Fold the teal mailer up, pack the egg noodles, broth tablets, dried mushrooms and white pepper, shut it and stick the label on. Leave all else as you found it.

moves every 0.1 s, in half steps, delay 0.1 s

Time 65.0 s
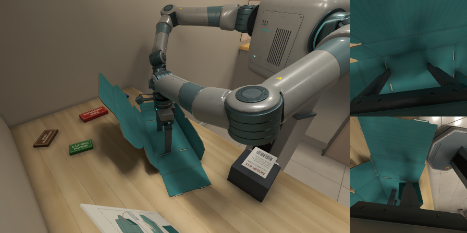C535 R491623435518582446595500532000e492527545 L489631394500600500470500595127e539549326

R540504452 L506516499
R527502472
hold
hold
hold
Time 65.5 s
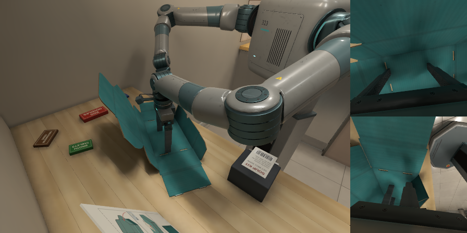C535 R496624430518582446595500532000e489527540 L489631394500600500470500595127e539549326

hold
R477496531
R455490564
R449486595502500500500
R457482604506500501500e543490577 Le502510502
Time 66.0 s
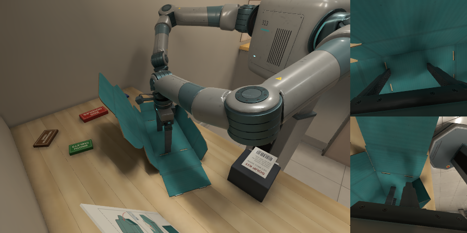C535 R491623437518582446595500532000e493527547 L489631394500600500470500595127e539549327

R441468576515500505500e517468535
R416454540526500509500e490446481 Le501510504
R392442510535500512500e465434435
R379440497536500509500e457434413
R374452489526500499500
